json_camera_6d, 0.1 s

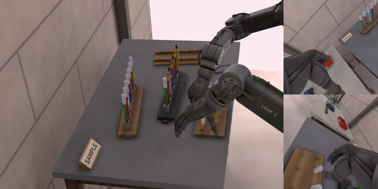R 221 48 1756, 9 83 56, -63 48 -61, 25, tips 12 21 104, 20 58 105, 5 58 105, -8 33 55, -18 33 50. L 152 99 1282, 9 82 56, 97 5 -23, 81, tips 13 10 103, 18 -89 104, 3 -90 105, -11 -90 102, -24 -88 86. Base. Camera 1929, -9 -82 -56
{"right": {"position": [0.221, 0.048, 1.756], "rotation": [0.771, 0.296, -0.563, -0.630, 0.478, -0.612], "gripper": 0.025, "thumb": [0.012, 0.021, 0.104], "index": [0.020, 0.058, 0.105], "middle": [0.005, 0.058, 0.105], "ring": [-0.008, 0.033, 0.055], "little": [-0.018, 0.033, 0.050]}, "left": {"position": [0.152, 0.099, 1.282], "rotation": [0.222, -0.565, 0.795, 0.971, 0.052, -0.235], "gripper": 0.081, "thumb": [0.013, 0.010, 0.103], "index": [0.018, -0.089, 0.104], "middle": [0.003, -0.090, 0.105], "ring": [-0.011, -0.090, 0.102], "little": [-0.024, -0.088, 0.086]}, "base": [0.000, 0.000, 0.000]}

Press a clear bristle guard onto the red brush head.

{"right": {"position": [0.227, 0.059, 1.760], "rotation": [0.772, 0.295, -0.564, -0.630, 0.479, -0.612], "gripper": 0.025, "thumb": [0.012, 0.021, 0.104], "index": [0.020, 0.058, 0.105], "middle": [0.005, 0.058, 0.105], "ring": [-0.008, 0.033, 0.054], "little": [-0.018, 0.033, 0.050]}, "left": {"position": [0.152, 0.099, 1.283], "rotation": [0.222, -0.565, 0.795, 0.971, 0.053, -0.234], "gripper": 0.081, "thumb": [0.013, 0.010, 0.103], "index": [0.018, -0.089, 0.104], "middle": [0.003, -0.090, 0.105], "ring": [-0.011, -0.090, 0.102], "little": [-0.024, -0.088, 0.086]}, "base": [0.000, 0.000, 0.000]}
